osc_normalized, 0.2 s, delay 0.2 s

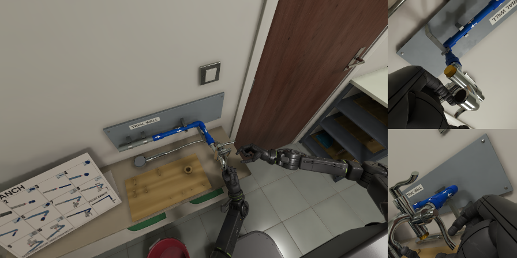R 479 -28 142, 1 97 -23, 98 4 19, 16, tips 12 20 104, 13 59 105, 5 37 62, -8 34 56, -18 33 50. L 442 50 146, 12 2 99, -99 4 11, 18, tips 12 -18 105, 13 -61 105, 5 -37 62, -8 -34 56, -18 -32 50. Base. Camera 229 274 826, 55 -21 -81, -38 -93 -2

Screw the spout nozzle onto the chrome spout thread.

[0.001, -0.002, 0.000, 0.000, 0.000, 0.000, 0.62, 0.000, 0.000, 0.000, 0.000, 0.000, 0.000, 0.000, 0.000, 0.000, 0.000, 0.000, 0.000, 0.000, 0.000, 0.000, -0.001, 0.092, 0.004, 0.000, 0.000, 0.000, 0.55, 0.000, 0.000, 0.000, 0.000, 0.000, 0.000, 0.000, 0.000, 0.000, 0.000, 0.000, 0.000, 0.000, 0.000, 0.000, 0.000, 0.000, 0.000]
